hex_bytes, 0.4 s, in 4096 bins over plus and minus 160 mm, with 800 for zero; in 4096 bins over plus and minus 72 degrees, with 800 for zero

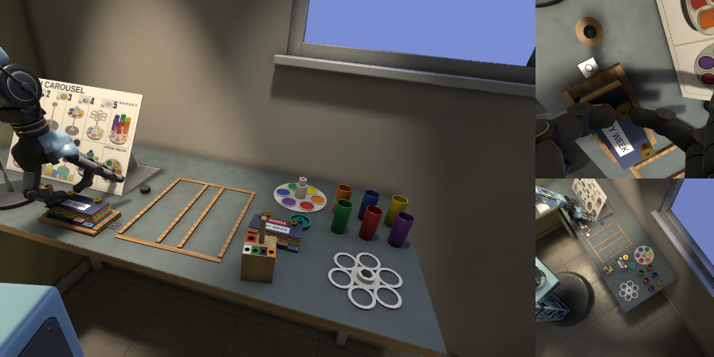R -465 415 595, 12 98 15, 66 -19 73, 15, tips 0 -22 157, 30 110 169, 0 16 159, -30 110 169. Camera 1268, 4 48 88, 100 -9 0

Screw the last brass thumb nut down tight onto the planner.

7FB7FC7F783B7BB9DFEBB800800800800800800800800800800800800
